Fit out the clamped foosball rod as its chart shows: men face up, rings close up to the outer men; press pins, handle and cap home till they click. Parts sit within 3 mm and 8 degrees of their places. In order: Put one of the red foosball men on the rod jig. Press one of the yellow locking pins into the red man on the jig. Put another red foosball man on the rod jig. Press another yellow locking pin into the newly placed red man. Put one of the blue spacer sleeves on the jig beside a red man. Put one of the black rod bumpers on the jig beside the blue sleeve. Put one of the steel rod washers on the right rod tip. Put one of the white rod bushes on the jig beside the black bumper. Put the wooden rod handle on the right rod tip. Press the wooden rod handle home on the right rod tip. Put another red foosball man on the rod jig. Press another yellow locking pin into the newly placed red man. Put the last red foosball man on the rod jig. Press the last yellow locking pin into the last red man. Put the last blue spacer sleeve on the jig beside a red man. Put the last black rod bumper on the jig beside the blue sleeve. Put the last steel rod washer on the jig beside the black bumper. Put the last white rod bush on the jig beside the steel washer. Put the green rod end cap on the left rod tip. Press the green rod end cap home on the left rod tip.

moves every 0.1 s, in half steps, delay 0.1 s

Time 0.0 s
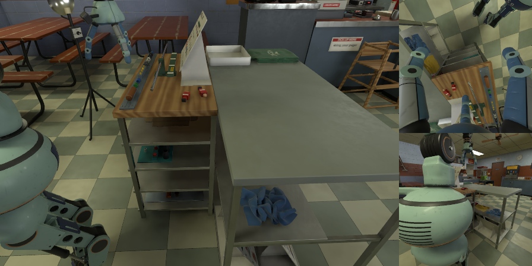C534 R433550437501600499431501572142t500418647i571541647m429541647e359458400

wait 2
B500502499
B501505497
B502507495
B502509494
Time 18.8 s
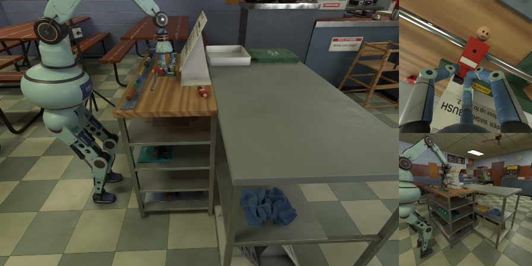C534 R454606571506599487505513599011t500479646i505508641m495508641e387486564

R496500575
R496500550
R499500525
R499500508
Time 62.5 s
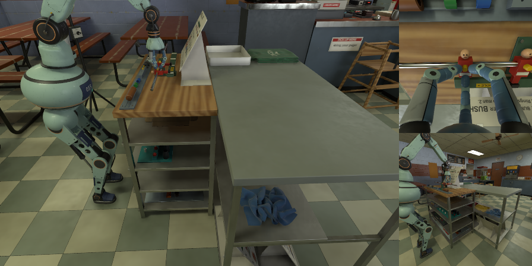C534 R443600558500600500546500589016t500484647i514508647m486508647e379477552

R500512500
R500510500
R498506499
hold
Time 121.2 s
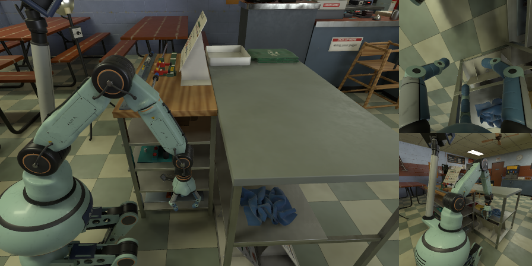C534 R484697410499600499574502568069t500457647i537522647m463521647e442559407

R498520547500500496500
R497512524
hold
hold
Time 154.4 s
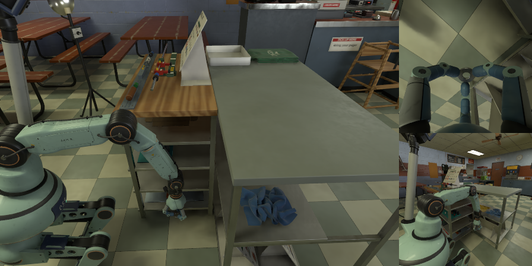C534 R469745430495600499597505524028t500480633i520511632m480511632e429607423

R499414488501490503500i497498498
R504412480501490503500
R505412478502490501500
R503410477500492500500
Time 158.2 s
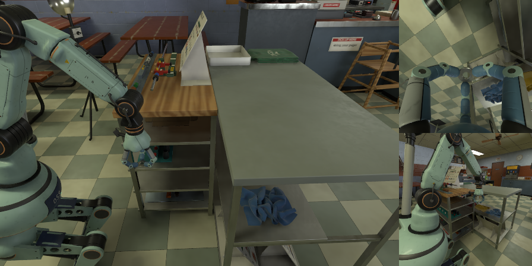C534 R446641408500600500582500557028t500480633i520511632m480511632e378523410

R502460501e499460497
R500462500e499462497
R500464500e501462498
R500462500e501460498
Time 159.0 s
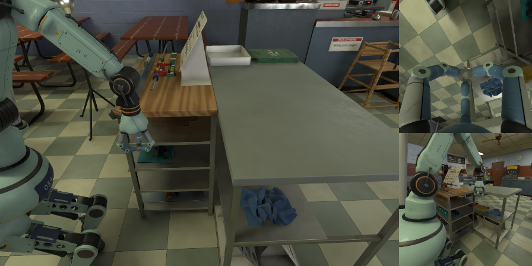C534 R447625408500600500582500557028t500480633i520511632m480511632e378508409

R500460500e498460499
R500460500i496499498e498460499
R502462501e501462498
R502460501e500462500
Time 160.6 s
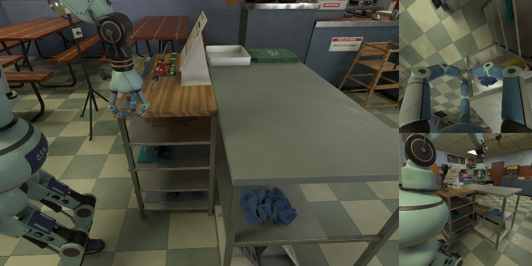C534 R447589408500600500582500557028t500480633i519511632m480511632e381470409

R496496500e503490499
hold
Rm504499498
hold
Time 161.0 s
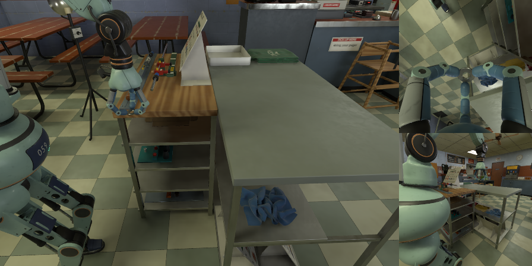C534 R447589408500600500582500557028t500480633i520511632m480511632e381468409

hold
hold
B500502500
B499505499
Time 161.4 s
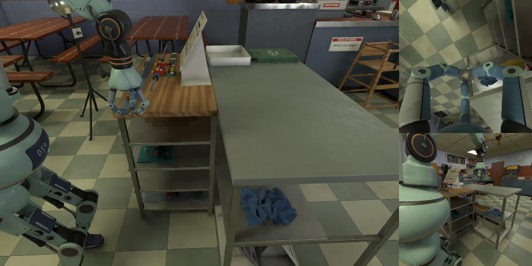C534 R447589408500600500582500557028t500480633i520511632m480511631e381468409

B499509498
B499513497
B499517496
B499521495
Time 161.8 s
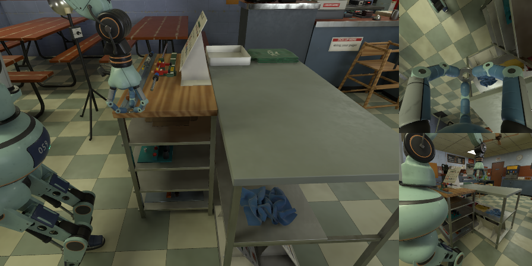C534 R445589413500600500582500557028t500480633i520511632m480511631e380468414

B499523495
B499526494
B498529493
B498531493
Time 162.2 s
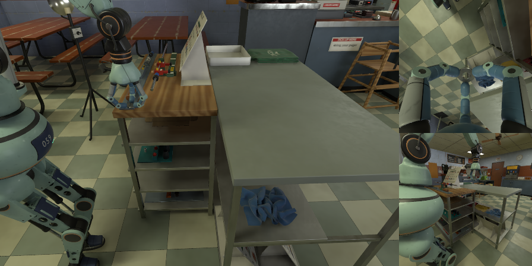C534 R443589422500600500583500555028t500480633i520511632m480511631e377468424

B498533493
B498535492
B498536491
B498537491
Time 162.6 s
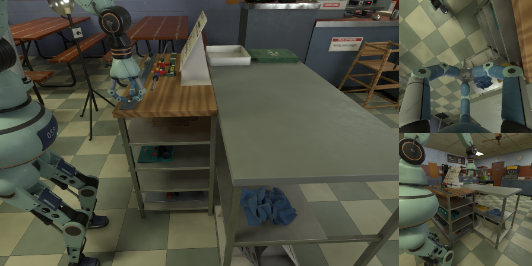C534 R440589434500600500585500553028t500480633i520511632m480511631e374468438

B498538492
B498538492
B498538491
B498537491
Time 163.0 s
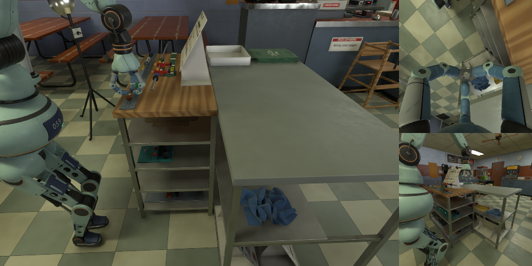C534 R436589448500600500586500551028t500480633i520511632m480511631e371468454

B498537492
B498535492
B498534492
B498532493
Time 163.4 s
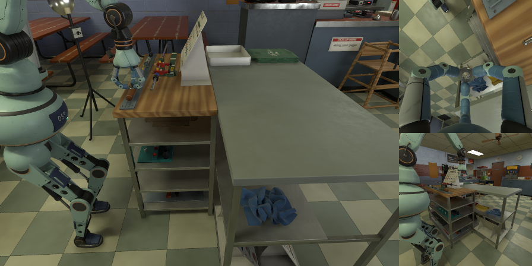C534 R434589461500600500587500549028t500480633i520511632m480511631e369468468

B498530493
B499527494
B499524495
B499520495
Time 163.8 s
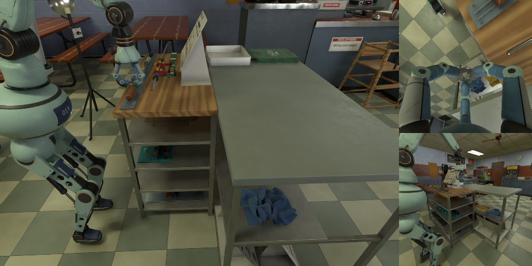C534 R432589471500600500588500547028t500480633i520511632m480511631e367468480

B499518496
B499515497
B499510498
B499506498
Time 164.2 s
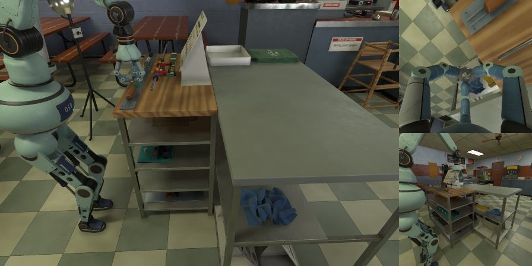C534 R431589477500600500589500546028t500480633i520511632m480511631e366468485

hold
Rt500502498
hold
hold
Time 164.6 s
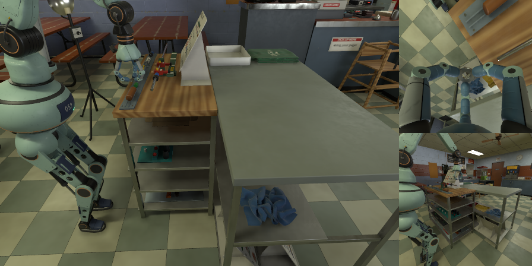C534 R431589477500600500589500546028t500480632i520511632m480511631e366468486

Rt500502499
hold
hold
R506506502516504502500
R509514503531508503500
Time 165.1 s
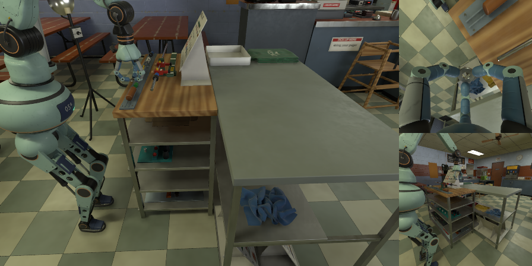C534 R431589477500600501589500546028t500480632i520511632m480511631e367469485

R513518505537510503500
R515516506539510504500
R513516505539510504500
R513516505539510504500
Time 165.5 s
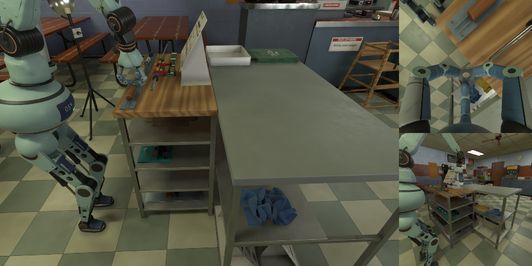C534 R434593479497596529592491537028t500480632i520511632m480511631e374474478

R513516505539510504500
R511518504538508506500m503498498
R511518504538508508500
R513518505538508508500
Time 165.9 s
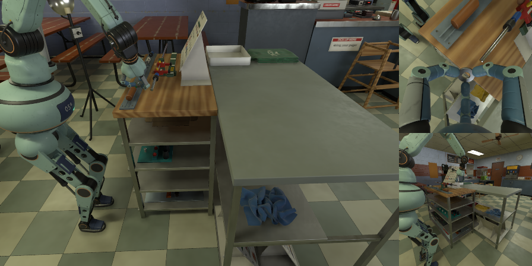C534 R436596481496583555595486527028t500480632i520511632m480511631e383483469

R513518505538508508500
R511520504538508508500
R511520504538506508500
R511518506537506509500
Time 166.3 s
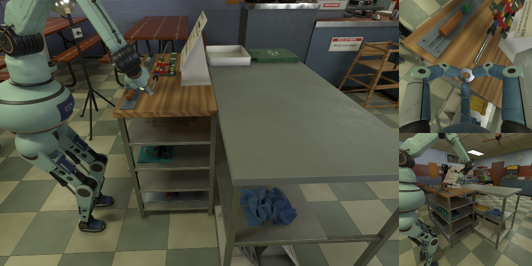C534 R439600483495564577597486518028t500479632i520511631m480511631e391496461

R511518506537506509500
R511520506537506509500
R512520507536504511500
R512520507538504512500
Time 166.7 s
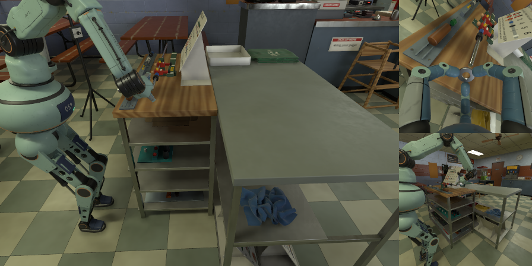C534 R441603485495540591599490510028t500479632i520511631m480511631e398512454

R511522506539504510500
R511520506537502509500
R512520509538502512500
R510520508536502511500
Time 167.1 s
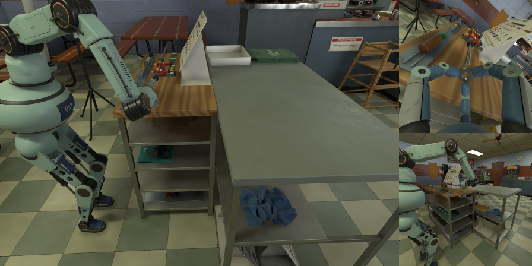C534 R444607486494512599600496507028t500479632i520511631m480511631e403531450

R507512505521502506500
hold
R500500500502500501500
hold
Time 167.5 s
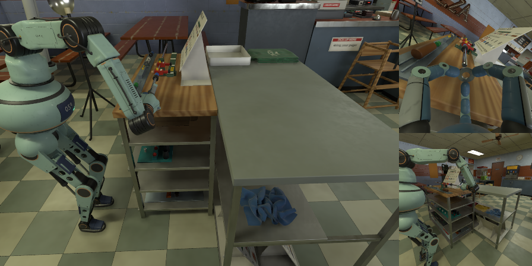C534 R445608487494499600600499506027t500480632i520511631m480511631e405538450

R500500500
Ri498499499m503498499
hold
hold
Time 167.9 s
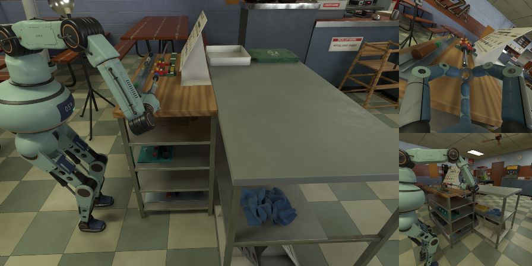C534 R445608487494498600600500506027t500480632i520511631m480511632e405538450

R498500516m503498498
R496502533498498499500
R495502537
R495502532497498501500
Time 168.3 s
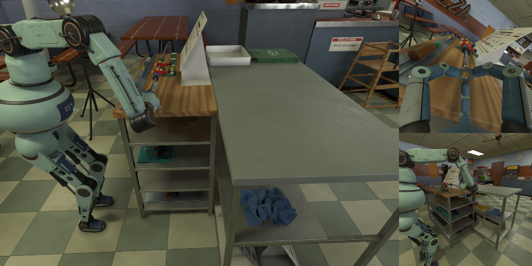C534 R444609493493499600600500507027t500480632i520511631m480511631e406536453

R497500525
R498500516
R500500513
R500500511
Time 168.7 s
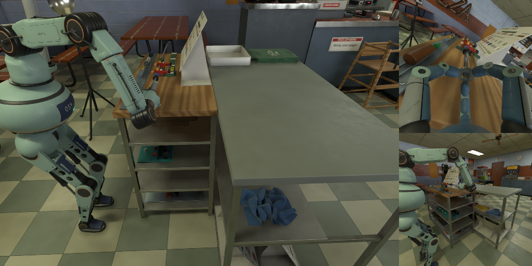C534 R443609497493500600600500507027t500480632i520511631m480511631e406535456

R500500511
R499500508
R500500504
R499500502
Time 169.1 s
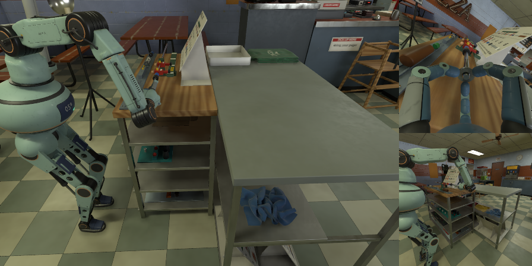C534 R443609499493500600600500507027t500480632i520511631m480511631e407535457

hold
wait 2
R500500506
R500500513
R500500517
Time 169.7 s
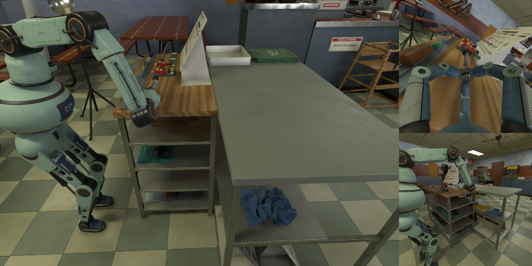C534 R443609500493500600600500507028t500480632i520511632m480511631e407534457

R500500517
hold
hold
hold
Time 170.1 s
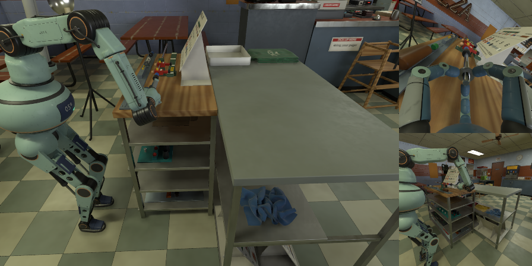C534 R443609502493500600600500507028t500479633i520511632m480511631e407534459

Rt500501499i499499499m501499499
Rt500501500i500499500m501500500
Rt500498500i502501500m498501500
Rt500495500i504502500m496502500
Rt500488501i509506503m491505504
Ri507505502m493504502
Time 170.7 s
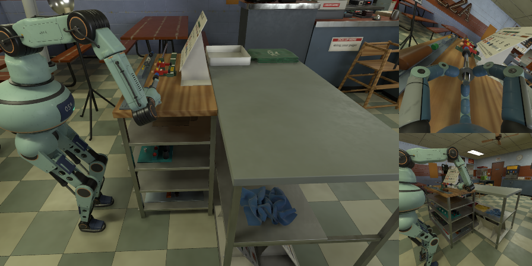C534 R443609502493500600600500507033t500476633i522512632m478512631e407534459

Rm495503501
hold
Rm499501500
hold
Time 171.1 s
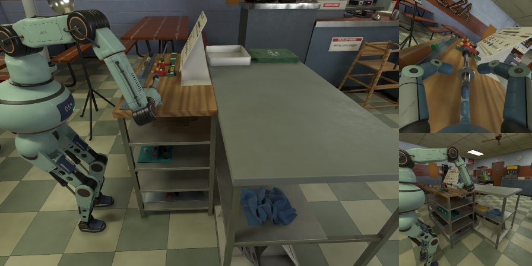C534 R443609502493500600600500507049t500467634i528516634m472516633e407534459

R500500496
R500500489
R500500477
R501500462
R503500446
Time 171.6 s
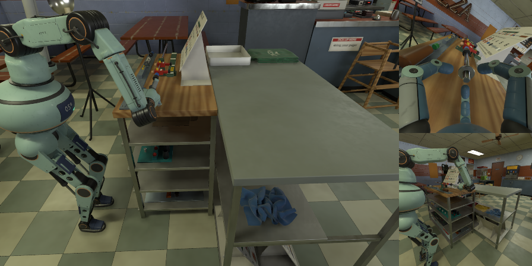C534 R443609500493500600600500507049t500467634i528516634m472516634e407534457

R503498435
R499494446492500497500
R491486471477500494500
R486478491467500492500
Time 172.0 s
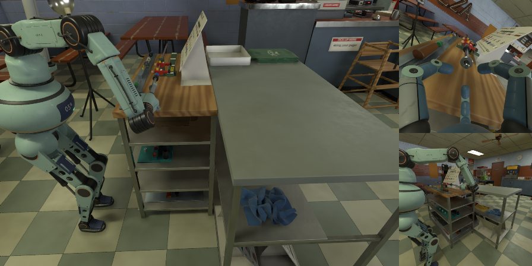C534 R443608487493504600600499507049t500467634i528516634m472516634e403532450

R484476498462498492500
R484476496462498492500
R486476497462498492500
R486476497462498492500
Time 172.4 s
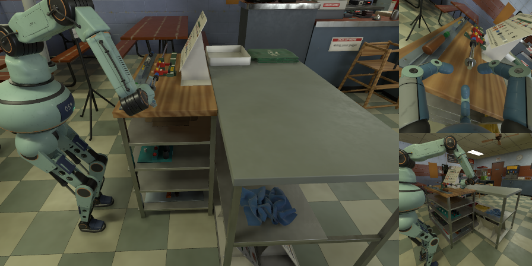C534 R440604486494532595600495508049t500467634i528516634m472516634e398511454

R484476498462496494500
R484478498462496494500
R484478496462496492500
R484478496463496495500
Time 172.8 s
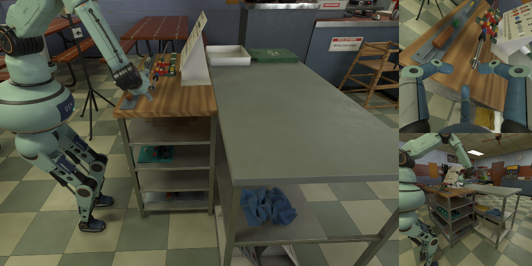C534 R437600485494558581599492512049t500467634i528516634m472516634e390494461

R485478499463496495500
R485478499462496494500
R484476498462496494500
R484478498463494495500
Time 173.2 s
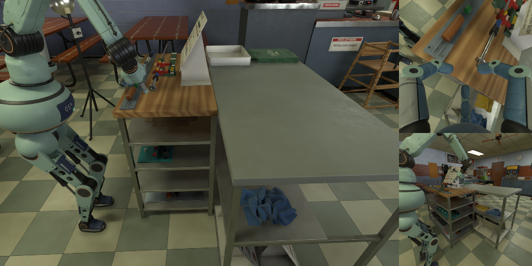C534 R433595483496579562598492517049t500467634i528516634m472516634e380481471

R485480499463494495500
R485480499461494496500
R484478498461496496500
R484480498463496497500
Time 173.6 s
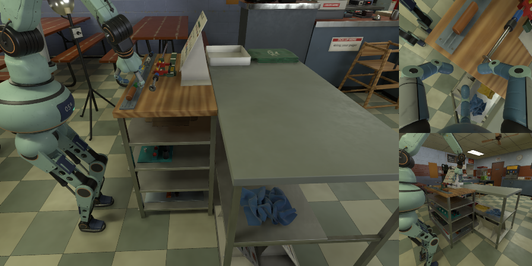C534 R431592482497591540597493523049t500467634i528516634m472516634e373473477

R484480498463494497500
R484482498463494497500
R484482498462494499500
R487484500470496500500
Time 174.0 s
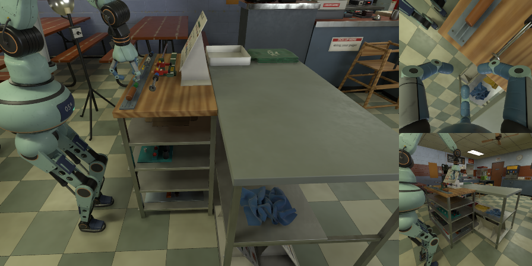C534 R427587481499599513596497528049t500467634i528516634m472516634e363467485

R496492500485498499500
hold
hold
hold
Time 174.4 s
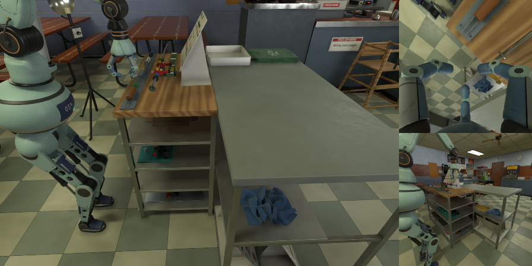C534 R426585480500600500595500530049t500467634i528516634m472516634e360465488

Rt500498502i502501502m498502502
Rt500488509i511507509m489507509
Rt500471514i527515514m474515514
Rt500460511i537521511m464521511
Rt500468505i532518504m468518504
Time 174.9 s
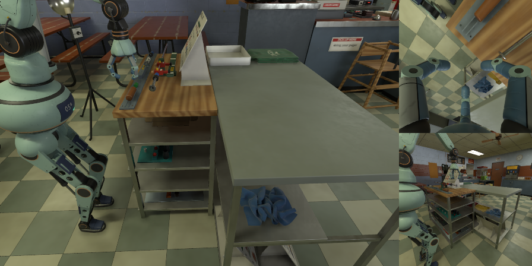C534 R426585481500600500595500530088t500448646i545526646m455526646e360465488

Rt500478499m481511499
hold
hold
hold
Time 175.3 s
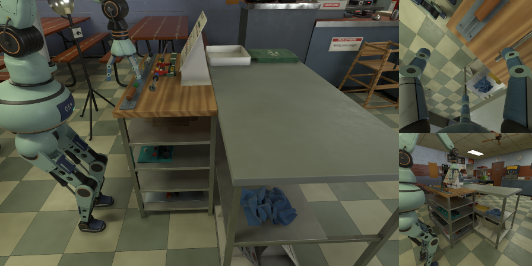C534 R426585481500600500595500530142t500419647i571541647m430541647e360465488

Rt500499500
B500502500
B500507500
B500512500
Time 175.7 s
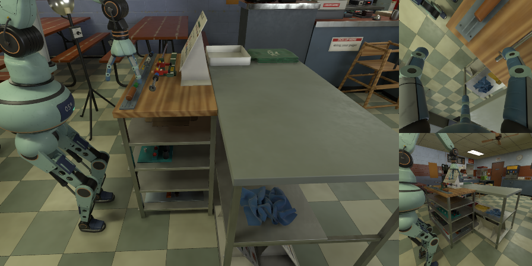C534 R426585481500600500595500530142t500418647i571541647m429541647e360465489

B500517500
B500521499
B500525499
B500528499
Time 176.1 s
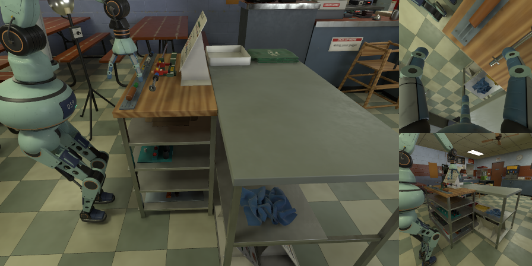C534 R425585489500600500596500530142t500418647i571541647m429541647e360465498

B500531500
B501533500
B501535499
B500536499
